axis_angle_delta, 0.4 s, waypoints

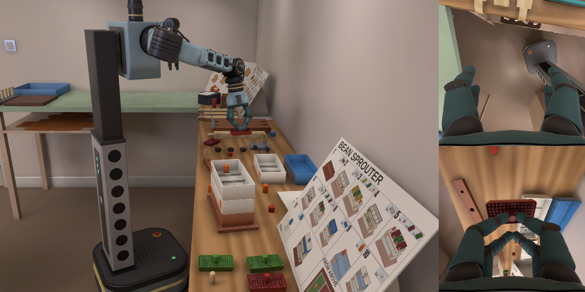R 288 -478 164, 8 -19 -98, 92 -37 14, 8, tips 19 -11 130, 19 13 131, -19 7 130, -19 -5 131. L 342 309 302, 0 0 -100, -34 -94 0, 112, tips 19 66 131, 19 -66 131, -19 -66 131, -19 66 131. Base. Camera -443 -1601 543, 47 82 -32, 87 -49 1

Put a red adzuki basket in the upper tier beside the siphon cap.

right position: -9.8 -12.4 2.0; rotation: -0.41 0.19 0.89 1.2; gripper: 0.0; thumb: 0.0 0.5 -0.2; index: 0.0 -0.8 -0.3; middle: 0.0 -0.8 -0.4; ring: 0.0 0.8 -0.4
left position: 0.0 0.0 0.0; index: 0.0 0.0 0.0; middle: 0.0 0.0 0.0
base: 0.0 0.0 0.0
